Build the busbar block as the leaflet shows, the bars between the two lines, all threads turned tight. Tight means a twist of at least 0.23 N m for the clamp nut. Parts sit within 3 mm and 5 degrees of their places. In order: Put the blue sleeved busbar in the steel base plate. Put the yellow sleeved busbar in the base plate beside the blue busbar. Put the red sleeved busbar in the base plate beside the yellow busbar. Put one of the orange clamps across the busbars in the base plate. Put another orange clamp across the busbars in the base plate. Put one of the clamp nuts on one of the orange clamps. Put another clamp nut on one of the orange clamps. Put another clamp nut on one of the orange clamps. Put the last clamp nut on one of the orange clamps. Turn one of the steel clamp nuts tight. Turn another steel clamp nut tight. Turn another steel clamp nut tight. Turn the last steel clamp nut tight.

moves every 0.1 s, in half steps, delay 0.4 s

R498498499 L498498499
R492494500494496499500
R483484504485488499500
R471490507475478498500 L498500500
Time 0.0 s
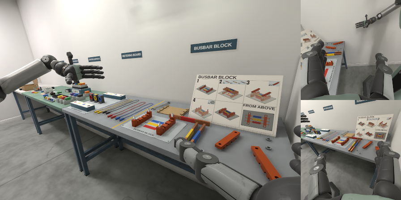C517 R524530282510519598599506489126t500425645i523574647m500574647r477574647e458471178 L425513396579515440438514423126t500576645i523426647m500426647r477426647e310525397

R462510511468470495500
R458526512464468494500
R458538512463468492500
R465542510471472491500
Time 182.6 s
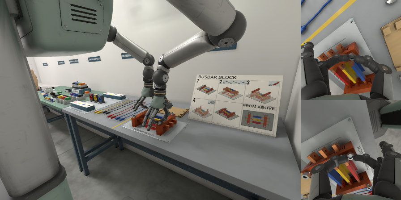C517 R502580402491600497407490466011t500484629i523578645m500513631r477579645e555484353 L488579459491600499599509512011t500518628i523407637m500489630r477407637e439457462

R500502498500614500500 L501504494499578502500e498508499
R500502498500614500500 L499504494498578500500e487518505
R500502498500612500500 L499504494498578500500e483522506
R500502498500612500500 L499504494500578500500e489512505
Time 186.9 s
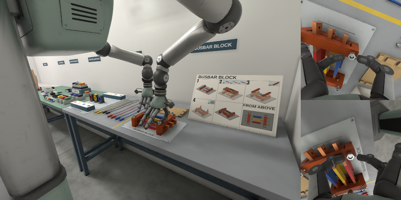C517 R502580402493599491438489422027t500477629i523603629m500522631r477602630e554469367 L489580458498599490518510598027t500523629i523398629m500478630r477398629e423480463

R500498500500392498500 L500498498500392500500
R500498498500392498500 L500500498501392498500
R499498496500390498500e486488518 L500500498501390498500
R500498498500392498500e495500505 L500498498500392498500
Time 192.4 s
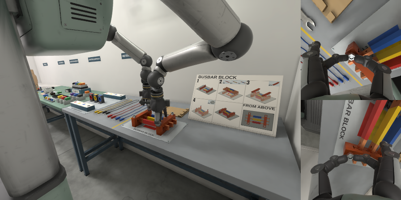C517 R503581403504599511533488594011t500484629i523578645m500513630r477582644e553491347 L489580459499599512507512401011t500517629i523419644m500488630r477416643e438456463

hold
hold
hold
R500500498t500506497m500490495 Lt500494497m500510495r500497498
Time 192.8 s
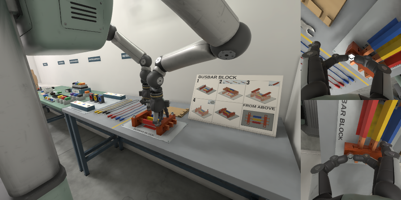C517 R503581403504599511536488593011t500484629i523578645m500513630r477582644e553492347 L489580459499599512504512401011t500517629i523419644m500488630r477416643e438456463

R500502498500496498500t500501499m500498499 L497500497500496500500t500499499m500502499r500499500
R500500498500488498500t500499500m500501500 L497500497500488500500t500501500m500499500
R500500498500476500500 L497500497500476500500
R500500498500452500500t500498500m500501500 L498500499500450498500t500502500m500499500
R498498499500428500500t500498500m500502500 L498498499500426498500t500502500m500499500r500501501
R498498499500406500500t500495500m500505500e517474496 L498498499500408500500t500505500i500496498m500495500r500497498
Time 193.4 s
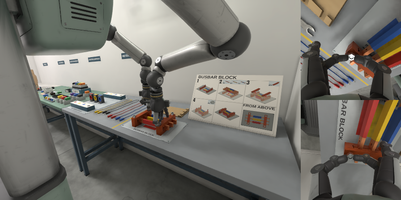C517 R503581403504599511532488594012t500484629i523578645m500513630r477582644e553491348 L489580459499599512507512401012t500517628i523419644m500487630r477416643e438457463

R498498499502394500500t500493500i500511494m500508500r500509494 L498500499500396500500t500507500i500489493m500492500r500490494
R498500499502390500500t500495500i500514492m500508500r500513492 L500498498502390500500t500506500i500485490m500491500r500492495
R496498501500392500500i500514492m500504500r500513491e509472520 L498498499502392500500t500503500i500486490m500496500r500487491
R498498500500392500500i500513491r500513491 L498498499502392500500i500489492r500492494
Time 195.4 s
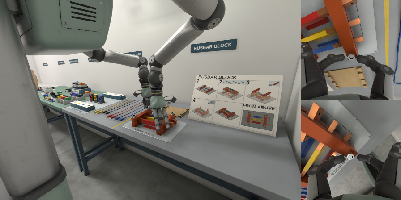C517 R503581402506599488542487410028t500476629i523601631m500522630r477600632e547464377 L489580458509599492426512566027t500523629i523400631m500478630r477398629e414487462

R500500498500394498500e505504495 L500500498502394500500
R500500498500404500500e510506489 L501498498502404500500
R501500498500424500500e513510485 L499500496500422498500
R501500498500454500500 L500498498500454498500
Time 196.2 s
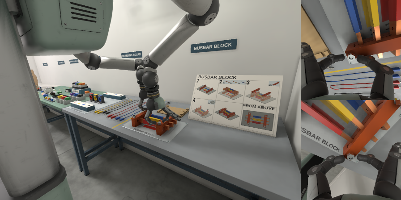C517 R503581402513599502598487515028t500476629i523601631m500522630r477600632e546462379 L489581459511599507416513448027t500523629i523400631m500478630r477398629e409497457

hold
hold
Rt500503500i500502498m500497500r500503497 L500496498t500497500i500498498m500503500
Rt500505500m500495500 L500496498500502502500t500495500m500505500e508490506
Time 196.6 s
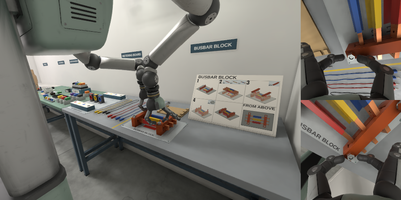C517 R503581402513599502598487516028t500476629i523601631m500522630r477600632e546462379 L489581459511599507416513447027t500523629i523400631m500478630r477398629e409497457

R500498498502502500500 Le508486508
Rt500504500m500495500 Li500497497m500505500e504486507
R500498498500504500500m500495500 L497498497500502500500t500497500m500505500e501490506
R500498498500506500500t500503500 L497498497500506500500t500497500m500505500e502488508
R500500498500512500500t500503500m500495500 L500498498500512500500m500505500
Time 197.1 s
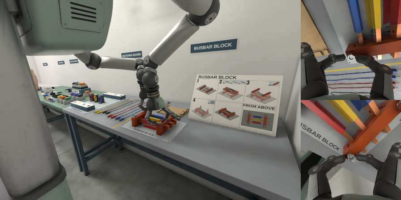C517 R503581402513599502598487515021t500480629i523600631m500518630r477599632e546462379 L489580459510599507416512448020t500520629i523401632m500482630r477398629e410496458

R500500498500522500500t500504500m500498500 L500498498500522500500t500496499m500502500
R499500496500542500500t500504500m500501500 L500498498500542500500t500498498i500497498m500505498r500501500
R499500496500562500500t500501499i500502498m500496498r500503497 L500500498500562500500t500494496i500501500m500510494r500504503
R499500496500584500500t500501498i500500499m500494497r500501499 L500500498500582500500t500491494i500504503m500515490r500506505
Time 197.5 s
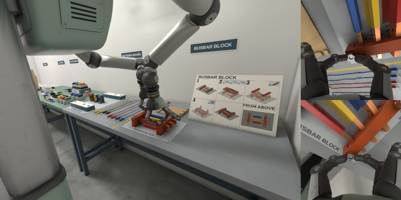C517 R503581402513599501599487508013t500483629i523600632m500514630r477599632e546462379 L489580459511599506412512454013t500517630i523401632m500486631r477398629e410495459

R500500498500602500500t500501498i500499500m500493497 L500500498500600500500i500506505m500514491r500506505
R500500498500610502500t500502498i500499500r500500499 L500500498500606502500t500490494i500506505m500515492r500506505
R500500498500610502500i500501499r500500499 L500498498500606502500i500507505r500506505
R500500498500610500500t500503498i500502499m500493497r500500499 L499498496499608502500i500506504r500507505e533466510
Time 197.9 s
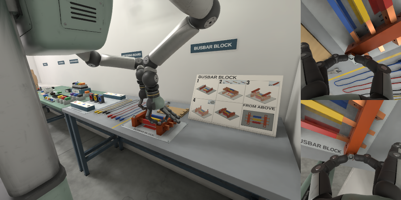C517 R503581402513599496593486466013t500483629i523599632m500514630r477599633e546466377 L489580458513599501401513494012t500517629i523402633m500487630r477401632e409492461

R500500498500608500500t500504498i500502498m500493497r500501499 L499500496498608500500i500506504r500507504
R500500498502610500500i500501499m500492497r500502499 L500500498498610500500i500506504r500505503
R500500498502610500500t500505497i500499500m500491496r500502499 L500500498500610502500r500505503
R500500498500608502500t500506497i500495503m500490496r500501499 L499500496500608502500r500507504
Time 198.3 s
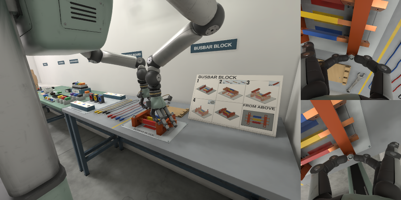C517 R503581402505599487538486409013t500483629i523595636m500513630r477594636e548472372 L489580458509599492427512567011t500517629i523409639m500488630r477407637e413485464

R500500498500610502500i500494504m500490495 L499500496500606500500
R500500498500610500500t500507497i500493504m500489495r500499501e516520457 L499500496500608500500
R500500498500610500500t500508496i500494504m500488494 L499500496500608502500
R500502498500610500500i500494504m500487494r500501499 L499500496499608502500
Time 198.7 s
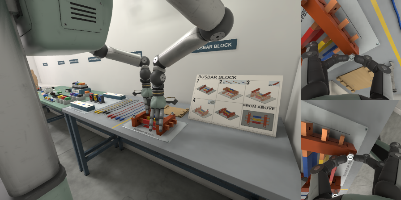C517 R502581402494599488458487410013t500483629i523594636m500513630r477595636e552478364 L489580458500599488499512599011t500517629i523415642m500488630r477415642e422479464

R500502498500610500500t500509496i500495503m500486493 L499500496498610500500e542472488
R501502496502610500500t500509495i500495503m500485492r500499501 L499500496500610500500
R499502496502610500500i500496502r500496503 L499500496500608500500
R499502496500612502500t500510495i500496502m500484491r500495503 L499500496500610502500
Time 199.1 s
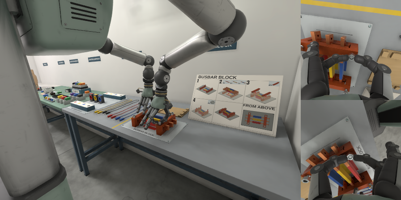C517 R502581402487599496405487470012t500483629i523587640m500513630r477593638e556483354 L489580458490599492571513569011t500517629i523415643m500488630r477419644e431473462

R501502498500610502500t500510494i500496502r500497502e497522472 L499500496500610502500
R501502496500608500500 L499500496500608500500
R500502498500610500500i500497501r500497501 L499500496498608500500
R499502496500610500500 L497500497498608500500e505480503
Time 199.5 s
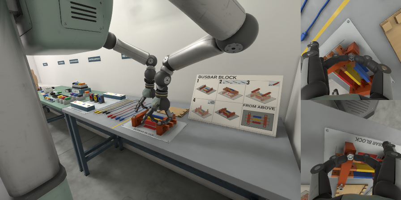C517 R502581403488599507415486550012t500483629i523582643m500513630r477590640e556489344 L489580459487599501599513494011t500517629i523415643m500488630r477419644e438467461

R499502496500608500500e483520504 L497500497500606500500e490492509
R500502498500596500500r500495503e494496526 L497500497500594500500e486498510
R498502499500578500500t500509495m500483490r500494503e501484537 L497500497500578500500
R500502498500544500500 L497500497498544500500
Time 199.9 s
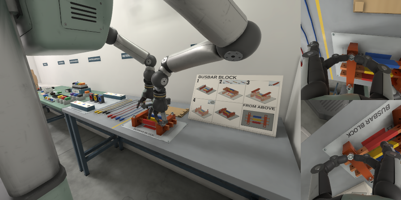C517 R503581403497599513479487597012t500484629i523578645m500514630r477586642e554494341 L489580459492599510563513424011t500517629i523415643m500488630r477419644e439461461

hold
R500502498500502498500 L497500497500502500500
hold
hold
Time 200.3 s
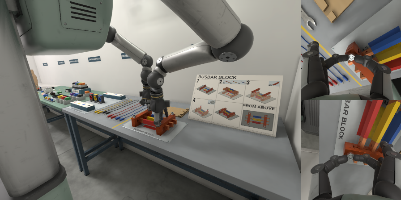C517 R503581403504599513535487593011t500484628i523578645m500513630r477580644e553493345 L489580459498599513513513402011t500517629i523415643m500488630r477419644e437459463

R498498499500500500500
hold
hold
hold
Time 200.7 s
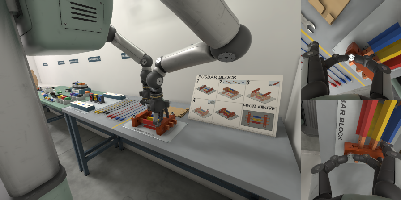C517 R503581403505599512536487592011t500484628i523578645m500513630r477579645e553493346 L489580459498599513512513402011t500517629i523415643m500488630r477419644e437458463

R498500499500498500500t500508496m500486492r500499500 L497500497500498500500t500491495i500499499m500513493r500501500
R500502498500494500500t500503498m500494497 L497500497500496500500t500496498i500499500m500506498
R500502498500490500500t500499500m500500501r500501500 L497500497500488500500t500501500i500499500m500501500r500499500
R500502498500480498500m500501500r500501500 L497500497500476500500i500500501m500499500r500499500
R498500499500460498500t500499500 L497500497500452500500
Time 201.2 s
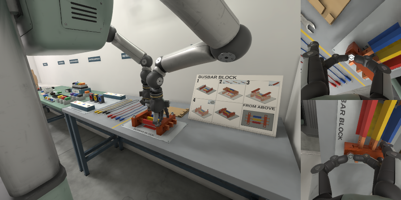C517 R503581403505599512536487592011t500484629i523578645m500513630r477579645e553493346 L489580459498599513512513402011t500517629i523415643m500488630r477419644e437459463

R498500499500442500500t500498500m500502500 L498500499500426498500t500502500m500499500
R498500499500426500500t500497500m500503500 L500498498501408498500t500503500m500498500
R498500499500416500500t500493500i500506497m500507500r500505497e518474498 L498498499502394500500t500507500i500495497m500493500r500495497
R498498500500412500500i500513493m500508500r500513492 L500498498502390500500t500508500i500490493m500491500r500489493
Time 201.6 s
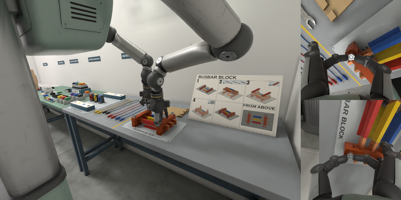C517 R503581403503599513520487597013t500483628i523578645m500514630r477579645e554492345 L489580459495599512532513406013t500517629i523416643m500486630r477419644e437461463

R498498500502412500500i500514492m500507500r500515491 L498498499502390500500t500504500i500490493m500493500r500484490
R498498499500414500500t500498500i500517490m500503500r500516490 L498500499500392500500t500501500i500491493m500497500r500485489
R498498499500414500500i500513491m500500501r500512491 L498500499500392498500i500490492r500489491
R498498500500412500500t500500501i500510493m500499500r500508493e504476526 L498498499501392498500i500492493m500501500r500493494
